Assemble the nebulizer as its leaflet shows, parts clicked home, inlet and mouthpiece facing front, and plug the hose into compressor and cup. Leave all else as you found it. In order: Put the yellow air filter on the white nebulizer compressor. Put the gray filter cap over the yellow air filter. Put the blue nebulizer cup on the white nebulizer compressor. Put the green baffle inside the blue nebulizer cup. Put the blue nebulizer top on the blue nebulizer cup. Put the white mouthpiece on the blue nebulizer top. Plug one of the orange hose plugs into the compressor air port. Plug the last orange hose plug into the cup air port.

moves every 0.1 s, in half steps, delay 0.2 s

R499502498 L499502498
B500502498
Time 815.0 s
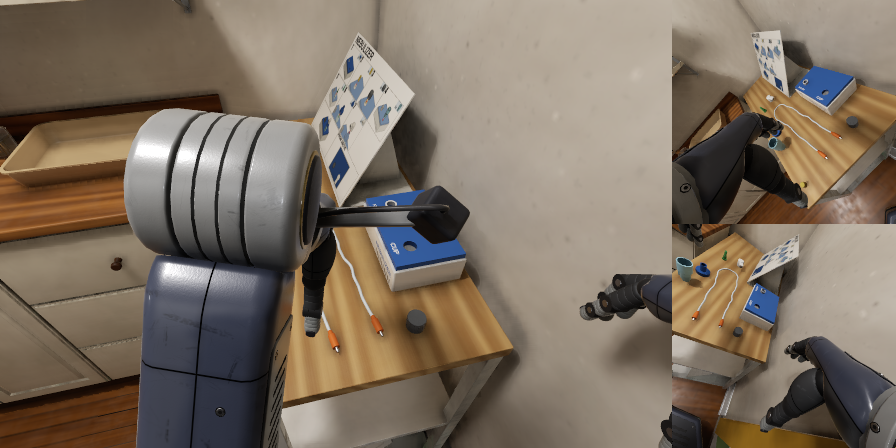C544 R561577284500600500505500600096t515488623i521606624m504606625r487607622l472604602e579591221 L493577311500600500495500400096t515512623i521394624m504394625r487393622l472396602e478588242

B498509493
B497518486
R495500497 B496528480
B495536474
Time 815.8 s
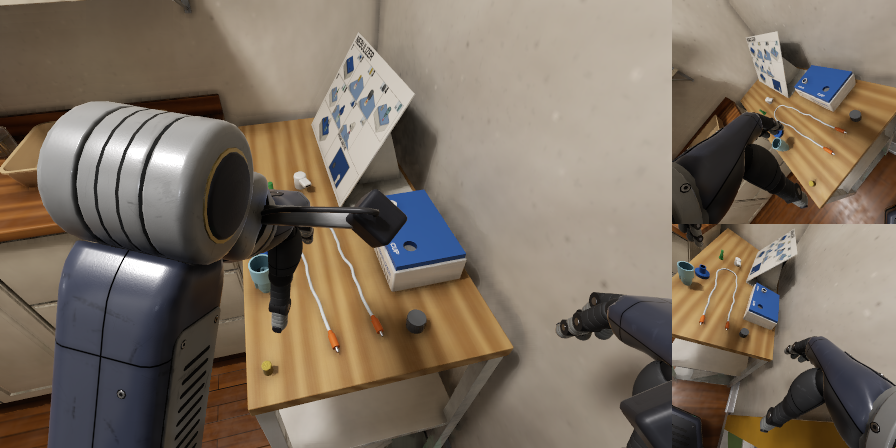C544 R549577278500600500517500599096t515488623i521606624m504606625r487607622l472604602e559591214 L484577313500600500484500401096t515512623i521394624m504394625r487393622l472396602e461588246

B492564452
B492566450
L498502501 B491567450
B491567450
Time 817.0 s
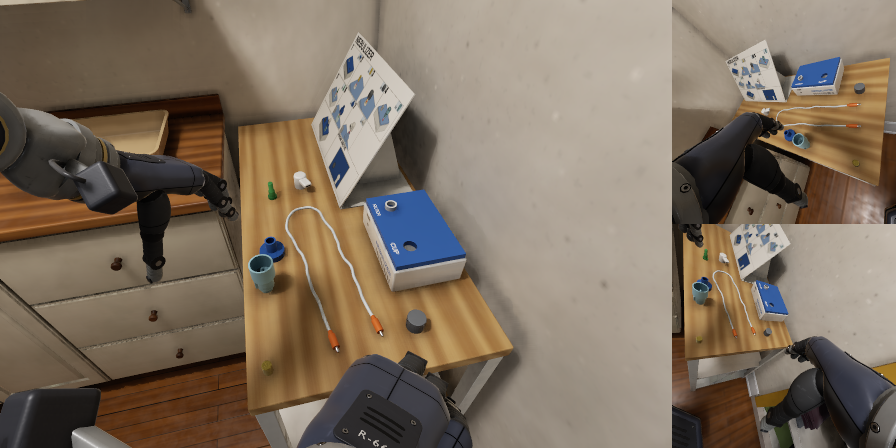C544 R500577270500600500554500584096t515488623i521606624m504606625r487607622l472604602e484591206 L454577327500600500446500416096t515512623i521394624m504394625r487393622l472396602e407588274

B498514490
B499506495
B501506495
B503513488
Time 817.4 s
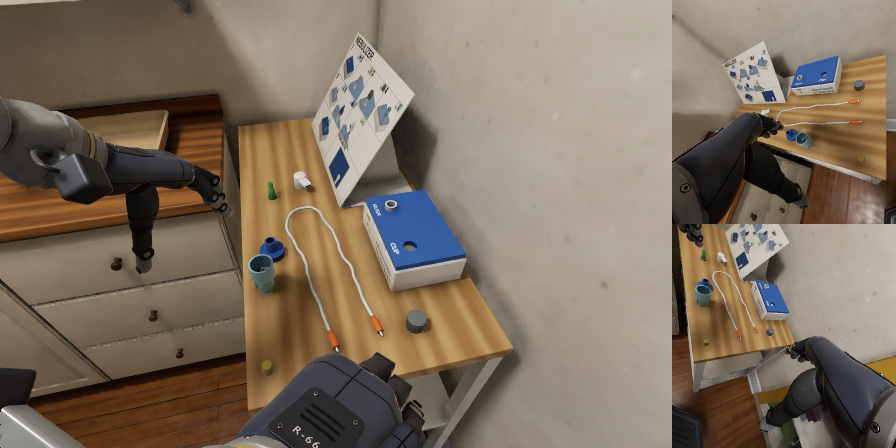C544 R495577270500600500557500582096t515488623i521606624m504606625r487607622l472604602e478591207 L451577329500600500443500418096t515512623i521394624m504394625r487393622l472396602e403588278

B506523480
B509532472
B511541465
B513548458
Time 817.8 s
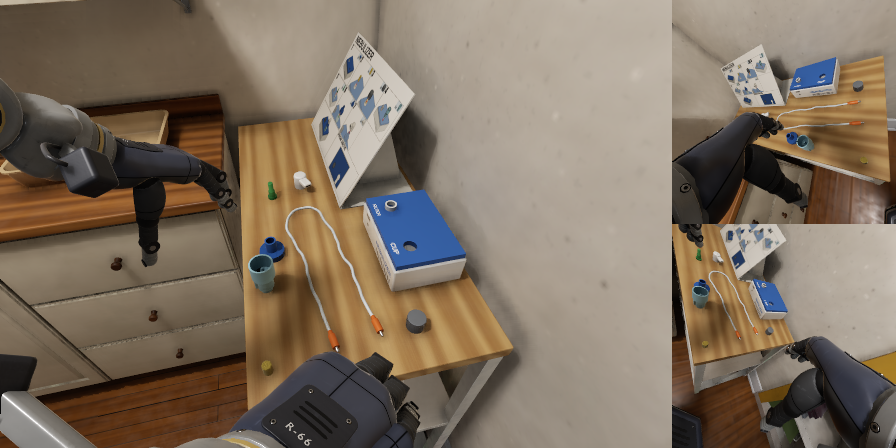C544 R493577272500600500562500579096t515488623i521606624m504606625r487607622l472604602e471591211 L452577333500600500439500421096t515512623i521394624m504394625r487393622l472396602e400588286

B515553453
B517557448
B518561445
B519564443
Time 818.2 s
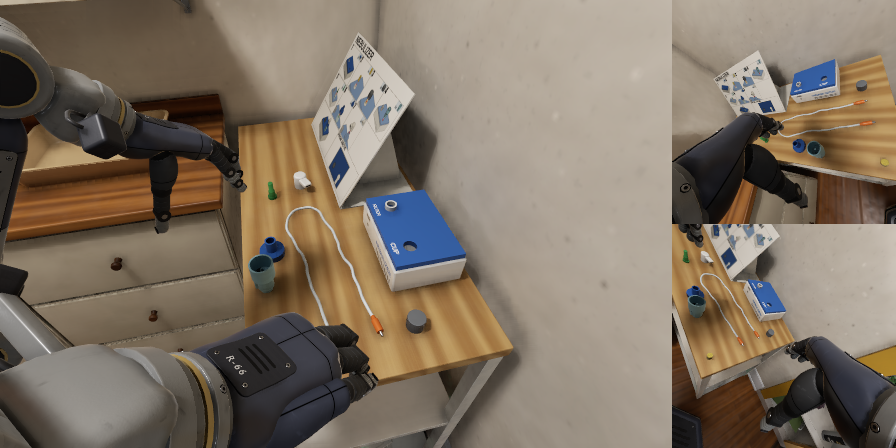C544 R485577280500600500572500569096t515488623i521606624m504606625r487607622l472604602e455591223 L454577347500600500428500430096t515512623i521394624m504394625r487393622l472396602e396588307

B519566442
B519566441
B519564443
B518560446
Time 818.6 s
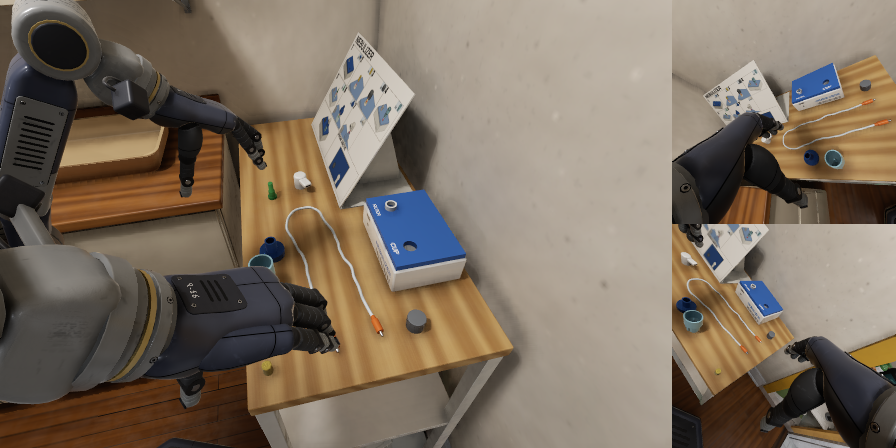C544 R477577292500600500583500556096t515488623i521606624m504606625r487607622l472604602e438591240 L458577363500600500417500444096t515512623i521394624m504394625r487393622l472396602e394588334

B516556449
B514552453
B513546459
B511538466
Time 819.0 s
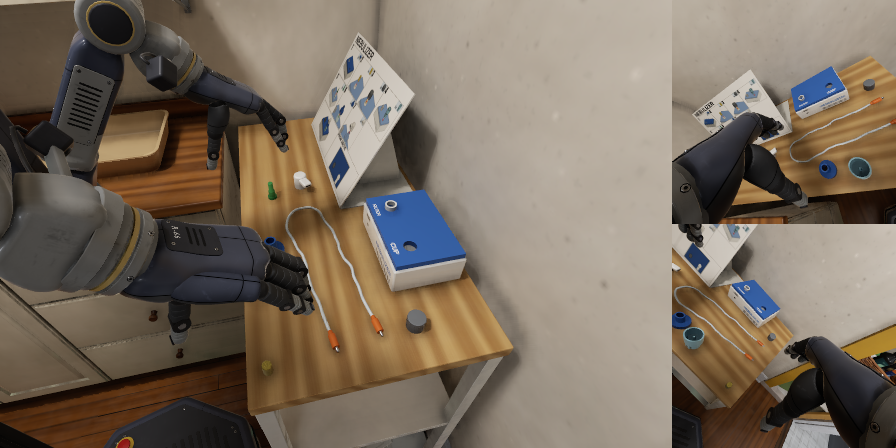C544 R473577303500600500591500542096t515488623i521606624m504606625r487607622l472604602e425591258 L465577377500600500409500458096t515512623i521394624m504394625r487393622l472396602e397588357

B508530474
B505522481
B503512489
hold
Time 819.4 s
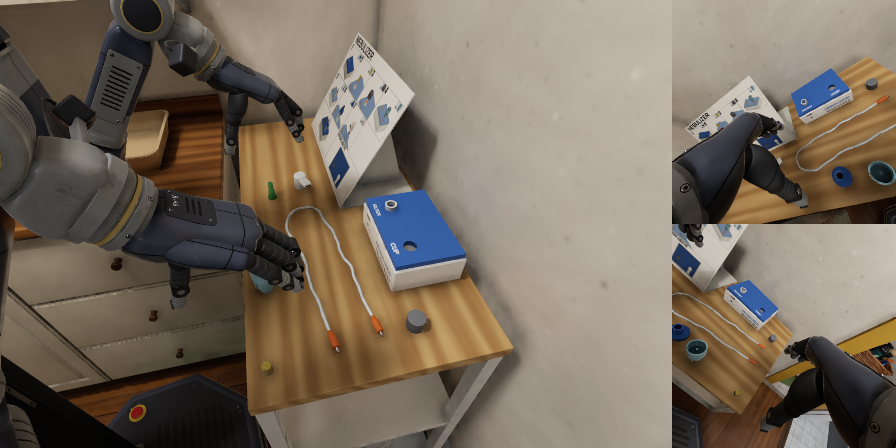C544 R471577310500600500594500534096t515488623i521606624m504606625r487607622l472604602e420591269 L469577384500600500406500466096t515512623i521394624m504394625r487393622l472396602e400588370

hold
hold
hold
Ri501500500m501500500r500484501l500495502
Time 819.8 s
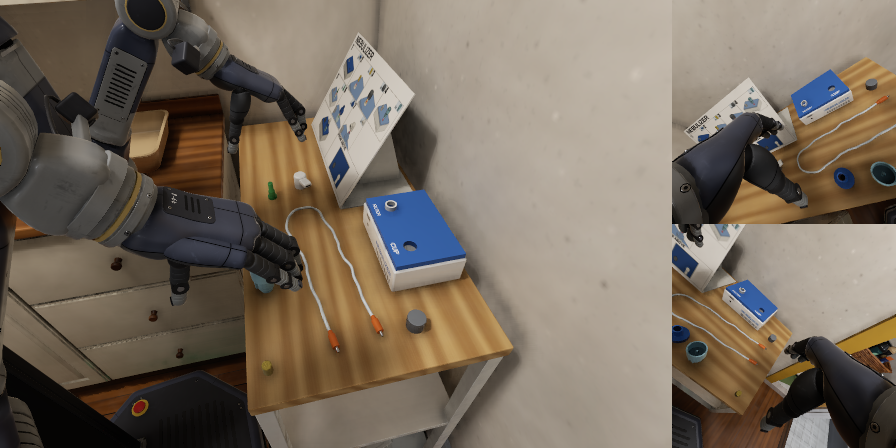C544 R471577310500600500594500534096t515488623i521606624m504606625r487607622l472604602e419591270 L470577383500600500406500466096t515512623i521394624m504394625r487393622l472396602e400588371

Ri502500500r500456492l502471507
Rm502500500r502437465l506442492
Ri502500500r503451448l507441464
Rr503477456l505465455
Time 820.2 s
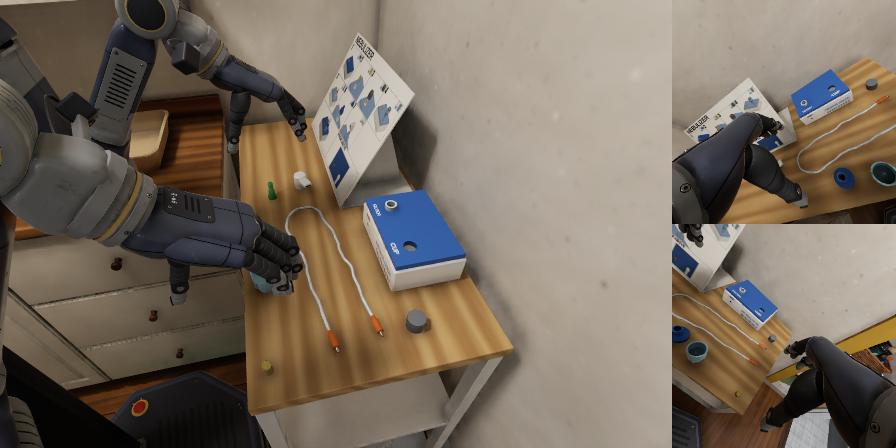C544 R471577310500600500594500534096t515488623i523605624m505606625r488563613l473574609e419591270 L469577384500600500406500466096t515512623i521394624m504394625r487393622l472396602e400588371

Rl501492466
Rr500500495l500500486
Rt500502501i500496501m500498500r500500496l501500494 L498502501
R498522501t500510501i500486501m500489500 L506504517500502500500
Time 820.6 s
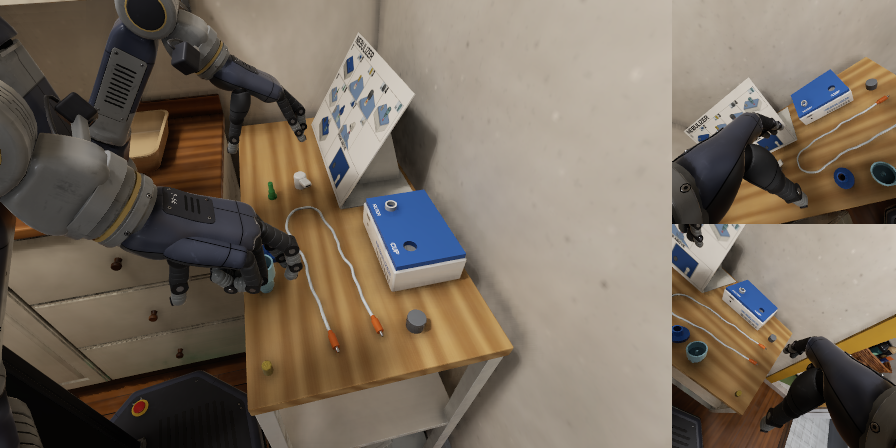C544 R471577310500600500594500534096t515488623i524605624m506606625r490540570l478539563e419591270 L469577384500600500406500466096t515512623i521394624m504394625r487393622l472396602e400588371

R498546501t500511501i500486501m500488500 L513508542500504500500
R497576503t500514501i500489500m500488500 L523514570500510500500
R497600503t500512500i500490500m500488500 L532516593500516500500
R497618503t500513500i500489500m500488500 L535518602499518498500
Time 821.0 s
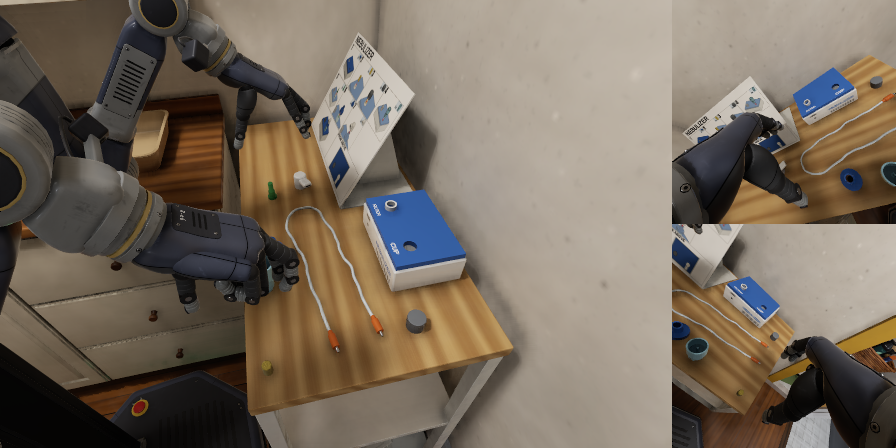C544 R471586311500600500594500534078t515499624i524591626m506595625r490540567l479539560e410590261 L473579392499600500405499470096t515512623i521394624m504394625r487393622l472396602e402588373

R497624505t500512500i500489500m500488500 L535518602501516497500
R497620505t500512500i500489500m500488500 L527516584501512497500
R497612503t500511500i500489500m500488500 L519512559502508499500
R496590501t500509500i500494500m500495500 L510506530
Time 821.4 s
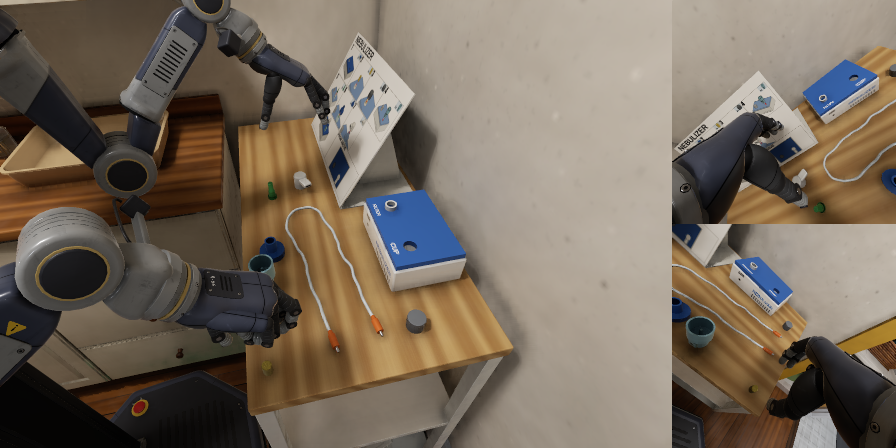C544 R471611312499600500594501534050t515514625i524578626m506580625r490540567l479539560e395585248 L480582413500600500402500482096t515512623i521394624m504394625r487393622l472396602e409584380

R496564501t500502500i500496500m500495500 L503502510
R497536499t500503500m500497500
R499514498t500504499i500496499m500496499r500500499
Rt500501500i500499500m500498500
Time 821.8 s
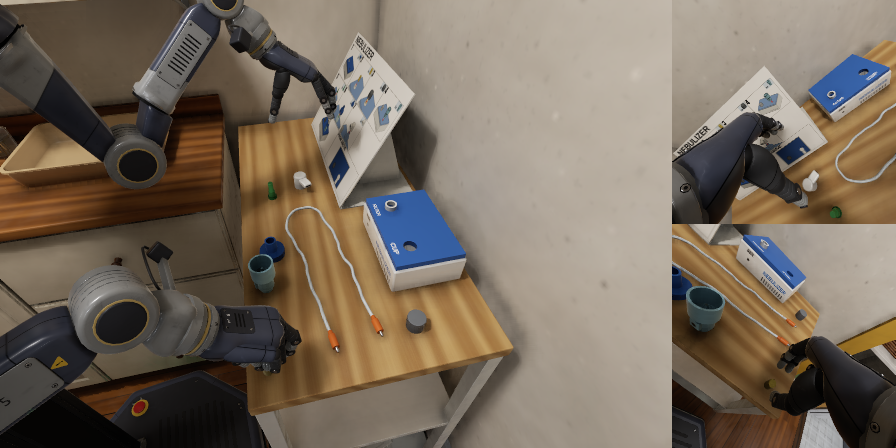C544 R470626312500600500594500534035t515521625i524571626m506572625r490540567l479539560e392583246 L481583418500600500401500483096t515512623i521394624m504394625r487393622l472396602e410583382

Rt500501500
Ri500502500
Ri500501500
R498506501t500502500i500498500m500499500
R498520501t500506499i500496499m500497499r500501499l500500499
R498532501t500502500i500499500m500499500r499500500l499500500
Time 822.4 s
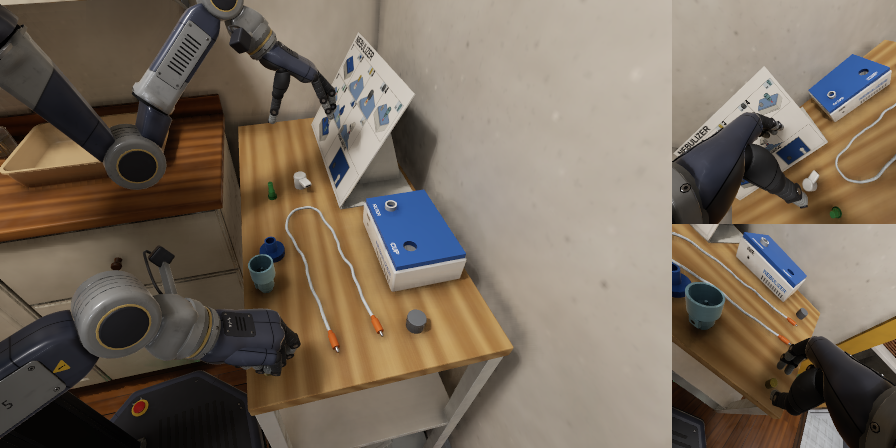C544 R470626312500600500594500534032t515523624i524570625m506570625r490540566l479539560e392583246 L481583417500600500401500483096t515512623i521394624m504394625r487393622l472396602e410583382

R500532500i499500500
R499526498i500501500r500500501l500500501
R499514498
Rl501500500
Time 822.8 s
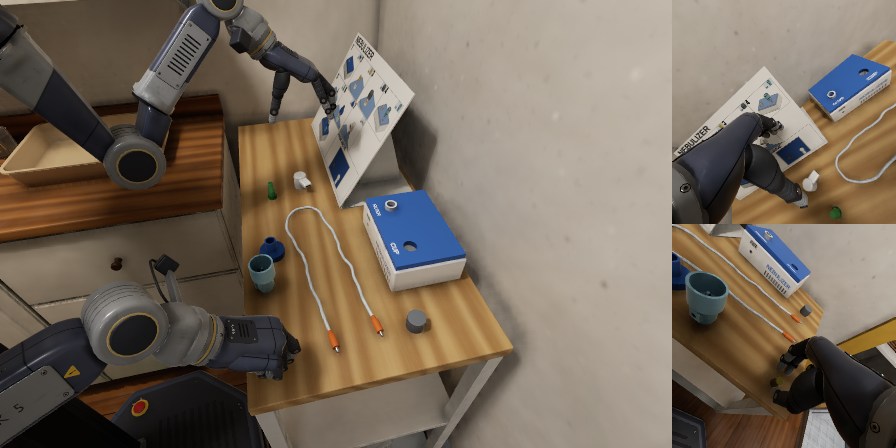C544 R470632312500600500594500534027t515526624i523568625m506569625r490540566l478539559e392583246 L481583417500600500401500483096t515512623i521394624m504394625r487393622l472396602e410583382

hold
Rt500505500i500497501m500495500
hold
Rt500505500i500496500m500495500
Rt500504500i500494500m500495500
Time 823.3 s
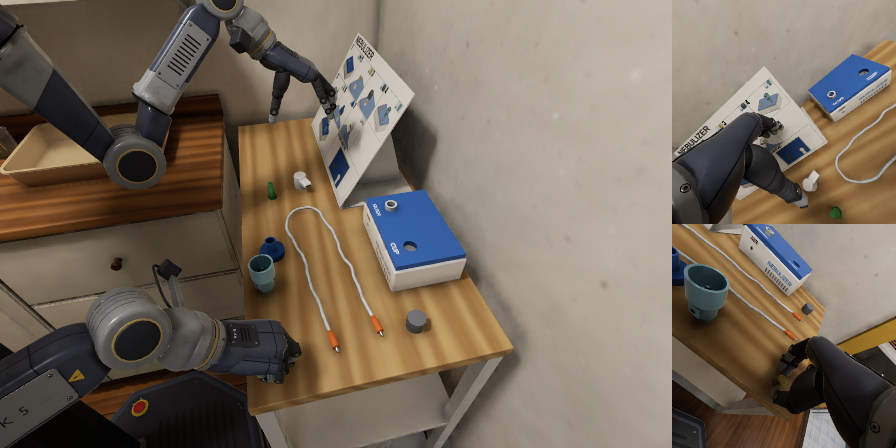C544 R470633312500600500594500534024t515528624i524567626m506567625r490540566l479539560e392583245 L481583417500600500401500483096t515512623i521394624m504394625r487393622l472396602e410583382

Rt500504500i500494500m500495500
Rt500504500i500495500m500495500
Rt500504500i500494500m500495500
Rt499500500i500494500m500499500
